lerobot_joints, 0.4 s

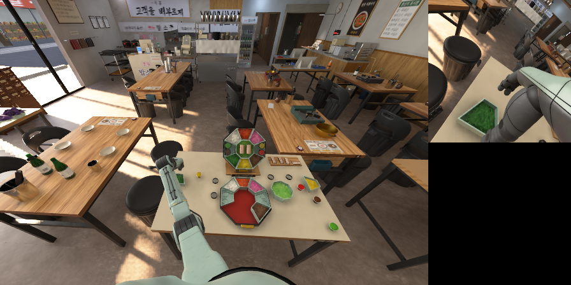R joints -66 35 67 -21 -72 36, 423 633 903, 0 0 -100, 86 51 0, 103, tips 19 -5 149, 31 117 150, 8 117 150, -13 48 79. Torso joints 694. Base. Head 38 40. Camera 97 52 1684, 60 47 -64, 61 -79 0
{"j1.pos": -65.9, "j2.pos": 35.1, "j3.pos": 67.0, "j4.pos": -21.4, "j5.pos": -71.9, "j6.pos": 36.1, "grip.pos": 90, "thumb_x.pos": 19.4, "thumb_y.pos": -5.2, "thumb_z.pos": 148.6, "index_x.pos": 31.0, "index_y.pos": 117.3, "index_z.pos": 150.0, "middle_x.pos": 7.9, "middle_y.pos": 117.2, "middle_z.pos": 149.9, "ring_x.pos": -13.2, "ring_y.pos": 48.1, "ring_z.pos": 79.3, "t1.pos": 694.0, "forward.pos": 0.0, "left.pos": 0.0, "turn_left.pos": 0.0, "pan.pos": 37.9, "tilt.pos": 40.0}

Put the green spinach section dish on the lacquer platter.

{"j1.pos": -65.9, "j2.pos": 34.3, "j3.pos": 62.6, "j4.pos": -21.7, "j5.pos": -66.3, "j6.pos": 37.9, "grip.pos": 89, "thumb_x.pos": 19.4, "thumb_y.pos": -4.9, "thumb_z.pos": 148.7, "index_x.pos": 30.9, "index_y.pos": 116.9, "index_z.pos": 150.0, "middle_x.pos": 7.9, "middle_y.pos": 117.1, "middle_z.pos": 149.9, "ring_x.pos": -13.2, "ring_y.pos": 48.1, "ring_z.pos": 79.4, "t1.pos": 694.0, "forward.pos": -0.1, "left.pos": 0.0, "turn_left.pos": 0.0, "pan.pos": 37.9, "tilt.pos": 40.0}
